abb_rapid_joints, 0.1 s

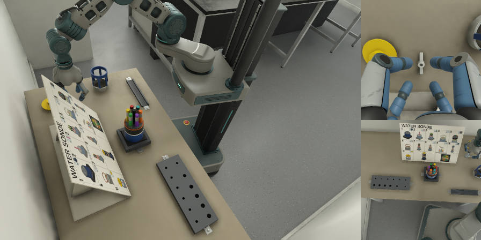R joints 37 -50 48 86 0 46 -132, 631 -3 56, 0 1 -100, -82 57 0, 53, tips 0 -34 158, 37 0 157, 0 38 158, -37 0 158. Torso joints 590. Camera 525 795 819, -32 -57 -76, -94 31 16
MoveAbsJ [37.5,-49.8,47.9,86.2,-0.4,45.9,-132.4], vmax, fine, tool0;
g_MoveTo 53.5;
Set_thumb [0.0,-34.1,157.6];
Set_index [36.6,0.0,157.4];
Set_middle [0.0,38.3,157.6];
Set_ring [-37.0,0.0,157.5];
Set_torso [590.4];

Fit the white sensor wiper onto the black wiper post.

MoveAbsJ [37.0,-49.3,51.6,85.8,-0.4,42.3,-132.5], vmax, fine, tool0;
g_MoveTo 45.7;
Set_thumb [0.0,-30.6,157.5];
Set_index [32.7,0.0,157.4];
Set_middle [0.0,33.3,157.7];
Set_ring [-32.0,0.0,157.7];
